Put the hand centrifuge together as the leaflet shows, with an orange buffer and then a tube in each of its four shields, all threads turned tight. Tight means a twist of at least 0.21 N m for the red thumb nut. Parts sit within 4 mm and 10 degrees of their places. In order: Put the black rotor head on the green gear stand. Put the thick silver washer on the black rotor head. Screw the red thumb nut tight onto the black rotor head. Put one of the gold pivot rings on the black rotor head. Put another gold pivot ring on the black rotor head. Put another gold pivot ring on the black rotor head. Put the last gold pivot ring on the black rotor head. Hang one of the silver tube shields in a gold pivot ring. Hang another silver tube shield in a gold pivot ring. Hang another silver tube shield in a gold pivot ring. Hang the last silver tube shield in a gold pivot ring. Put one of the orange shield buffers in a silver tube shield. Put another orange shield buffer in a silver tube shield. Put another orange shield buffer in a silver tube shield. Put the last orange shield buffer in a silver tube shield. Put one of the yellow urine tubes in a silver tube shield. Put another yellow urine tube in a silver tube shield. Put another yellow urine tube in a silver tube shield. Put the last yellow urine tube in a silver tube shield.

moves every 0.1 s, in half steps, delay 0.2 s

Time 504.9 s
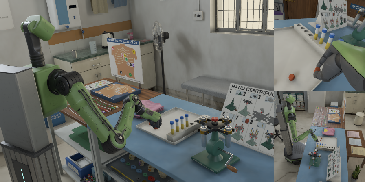C520 R511681609514594530593497465004t515532624i516558626m506544568r490540559e459661536

R588420448487528485500
R592432440487530488500
R596440430488532489500m500501498r500501499
R595450425488536492500
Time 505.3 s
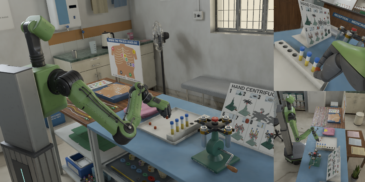C520 R530662599530594516583483447004t515532624i516558626m506544564r490542557e475648539

R595454419491538495500
R594458418496540496500
R591458412500540497500
R587460407503540497500
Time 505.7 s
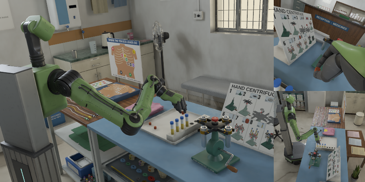C520 R547653585536593502568476431005t515532624i516558626m506545562r490543556e481640539

R583460403507540498500
R579460398510540498500
R574462394514538496500
R567470391515536495500
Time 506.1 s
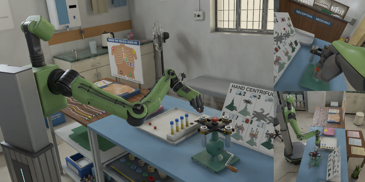C520 R568643564535593494543478412005t515532624i516558626m506545562r490543556e489627542

R558476382518536495500
R545488379520536496500
R529500378520534499500
R513510399517528502500
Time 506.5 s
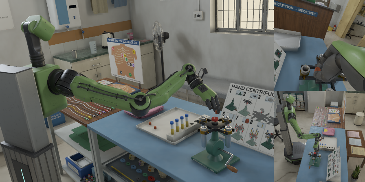C520 R580638544535593495521487403005t515532624i516558626m506545562r490543556e492619542

R504512428513520501500
R501508463506510500500
R501504487501504499500
hold
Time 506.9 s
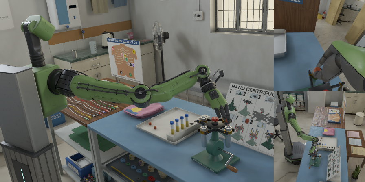C520 R584639522534594500500500400005t515532624i516558626m506545562r490543556e494610541

R499500501
hold
R499508501
R499520501500502500500t500510497i502490497
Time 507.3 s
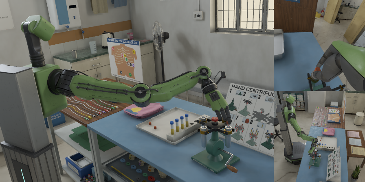C520 R584640522534594500499500400005t515532624i516558626m506545562r490543556e494610541

R499524501t500504499i501496499
R499522501500502500500t500499500i500501500
R499514501t500498500i499502500
Rt500497500i499503500
